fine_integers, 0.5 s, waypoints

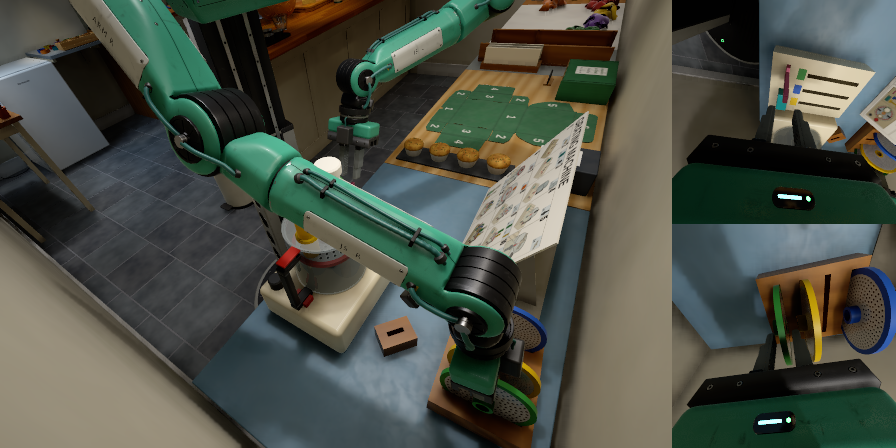R 727 -60 127, 19 9 -98, -41 91 0, 24. L 243 74 182, 10 -28 -95, 94 34 0, 26. Base. Camera 778 -278 628, -64 34 -69, 58 81 -13
72715,-6038,12673,-6222,28713,676,2409,24282,7390,18198,16478,23617,-2575,2595,0,0,0

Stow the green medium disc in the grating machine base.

72696,-6017,12672,-6225,28714,674,9,24281,7398,18194,16469,23588,-2535,2595,4,-11,-7
